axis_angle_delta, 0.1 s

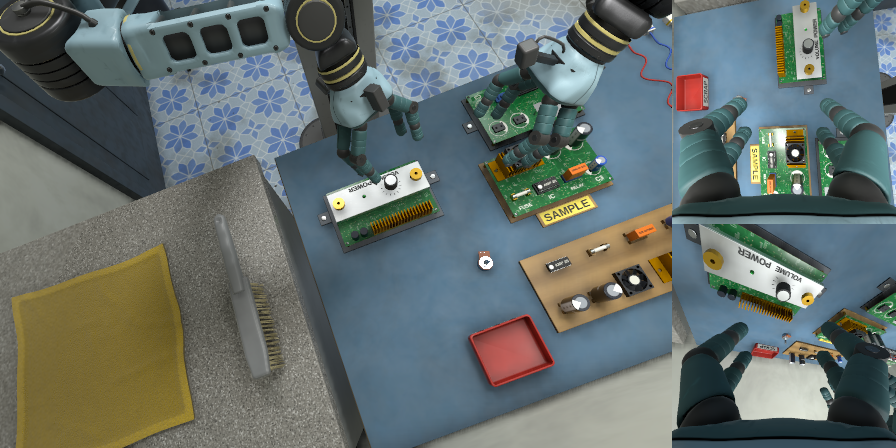R 445 22 151, 41 28 -87, -56 83 0, 75, tips 19 -45 131, 19 47 131, -19 47 131, -19 -47 131. L 472 187 169, 16 -52 -84, -99 -8 -14, 76, tips 19 45 131, 19 -47 131, -19 -47 131, -19 47 131. Base. Camera 731 -40 660, -35 -7 -93, 19 97 -14

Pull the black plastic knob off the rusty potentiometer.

right position: 1.4 0.9 -3.0; rotation: 0.56 -0.82 -0.05 0.3; gripper: 5.5; thumb: 0.0 1.2 0.0; index: 0.0 -1.1 0.0; middle: 0.0 -1.1 0.0; ring: 0.0 1.1 0.0
left position: -3.2 1.2 -0.5; rotation: 0.88 0.06 -0.47 18.1; gripper: 5.6; thumb: 0.0 -1.1 0.0; index: 0.0 1.1 0.0; middle: 0.0 1.1 0.0; ring: 0.0 -1.1 0.0
base: 0.0 0.0 0.0
